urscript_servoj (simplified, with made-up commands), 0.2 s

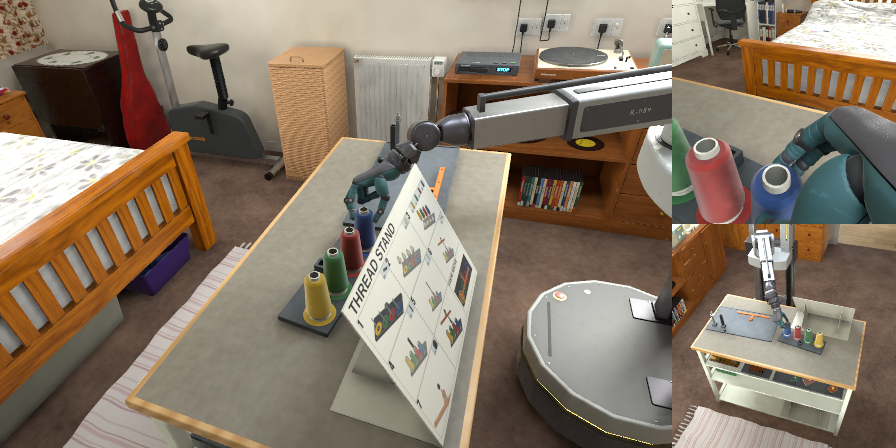R joints -24 86 189 22 -39 22, 766 410 110, -2 60 -80, 100 6 2, 37, tips 15 21 122, 23 73 123, 6 73 123, -8 29 65, -17 31 57. Torso joints 622. Base. Camera 496 1202 703, 32 -74 -59, -94 -34 -8
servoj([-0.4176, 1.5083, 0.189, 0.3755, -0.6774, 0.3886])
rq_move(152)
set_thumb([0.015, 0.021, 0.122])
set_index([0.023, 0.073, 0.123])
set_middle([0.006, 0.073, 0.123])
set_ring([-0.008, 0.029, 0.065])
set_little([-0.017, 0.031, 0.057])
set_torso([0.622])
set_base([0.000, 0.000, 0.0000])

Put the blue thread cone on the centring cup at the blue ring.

servoj([-0.4175, 1.5026, 0.188, 0.3766, -0.6729, 0.3862])
rq_move(192)
set_thumb([0.015, 0.026, 0.121])
set_index([0.023, 0.071, 0.123])
set_middle([0.006, 0.069, 0.122])
set_ring([-0.008, 0.029, 0.064])
set_base([0.000, 0.000, -0.0001])
